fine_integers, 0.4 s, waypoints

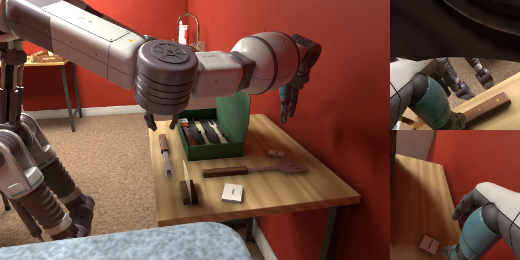R 841 -144 165, -5 0 -100, 56 83 -3, 59, tips 22 19 153, 30 97 154, 6 98 154. L 428 4 101, -11 1 -99, 99 1 -11, 47, tips 21 -24 153, 30 -92 154, 6 -92 155. Base. Camera 367 -1022 502, 16 91 -38, 98 -18 -1
84109,-14371,16484,-9057,-29540,190,5866,2157,1853,15285,2961,9715,15440,579,9804,15427,42780,450,10051,-21546,-21704,1125,4719,2136,-2424,15324,2989,-9190,15439,563,-9175,15495,0,0,0

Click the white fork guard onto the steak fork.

84120,-14348,8507,-9225,-30048,-86,5889,2161,1871,15285,2957,9728,15440,583,9770,15429,42784,424,10026,-21542,-21699,1131,4719,2152,-2443,15349,2989,-9213,15486,540,-9136,15455,-1,14,-2
